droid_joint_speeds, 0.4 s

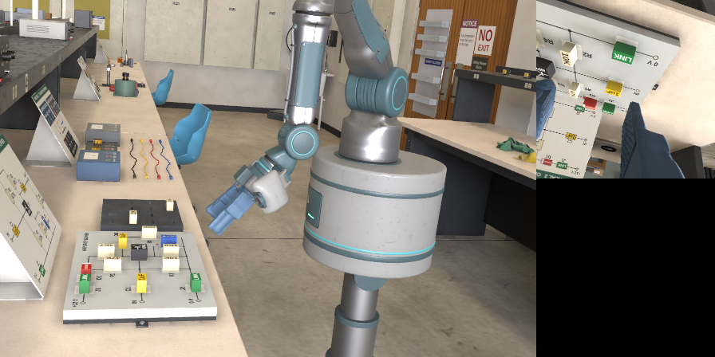R joints -47 41 138 42 -39 -1, 421 269 182, 63 7 -77, -11 99 0, 70. Torso joints 422. Base. Camera 498 1468 597, -14 -96 -24, -99 12 9

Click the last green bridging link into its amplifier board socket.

[0.00, -0.02, 0.01, 0.00, 0.00, 0.00, 0.23, 0.000, 0.000, 0.000, 0.000]
